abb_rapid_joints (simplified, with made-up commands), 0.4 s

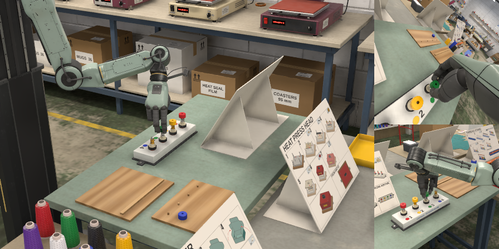R joints -44 7 97 -38 -112 96, 460 199 98, 0 0 -100, 44 -90 0, 22, tips 19 36 149, 32 77 150, 8 77 150, -13 52 67. Torso joints 836. Base. Camera 1587 -1248 988, -52 74 -43, 82 57 -2
MoveAbsJ [-44.3,7.4,96.6,-38.0,-111.5,96.0], v10, fine, tool0;
g_MoveTo 22.1;
Set_thumb [19.4,35.8,148.5];
Set_index [31.6,77.1,150.3];
Set_middle [7.9,77.1,150.3];
Set_ring [-13.4,52.2,67.4];
Set_torso [836.2];
Set_base [0.0,0.0,0.0];

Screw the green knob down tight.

MoveAbsJ [-43.8,0.3,105.1,-37.1,-98.7,76.3], v100, fine, tool0;
g_MoveTo 31.2;
Set_thumb [19.3,32.1,148.6];
Set_index [31.6,80.8,150.4];
Set_middle [7.9,82.0,150.4];
Set_ring [-13.4,52.3,67.5];
Set_base [0.1,-0.1,0.0];
